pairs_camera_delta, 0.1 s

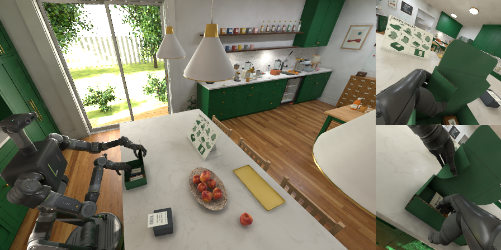R -513 385 1275, 15 81 56, 92 -33 23, 62, tips 14 8 124, 22 85 126, 4 85 126, -13 86 122, -27 88 109. L -387 256 1295, 41 80 -43, -91 31 -29, 32, tips 15 -21 125, 21 -68 125, 4 -68 125, -12 -68 121, -27 -70 109. Base. Camera 1042, -1 -85 -53

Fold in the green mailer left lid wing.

R: thumb thumb_x=+0 thumb_y=+0 thumb_z=+0 index index_x=+0 index_y=+0 index_z=+0 middle middle_x=+0 middle_y=+0 middle_z=+0 ring ring_x=+0 ring_y=+0 ring_z=+0 | L: position x=+0 y=+0 z=+0 rotation rx=+0.0 ry=+0.0 rz=+0.0 grip=-1 thumb thumb_x=+0 thumb_y=+0 thumb_z=-1 index index_x=+0 index_y=+0 index_z=+0 ring ring_x=+0 ring_y=+0 ring_z=+0 little little_x=+0 little_y=+0 little_z=+0 | base forward=+0 left=+0 turn_left=+0.0
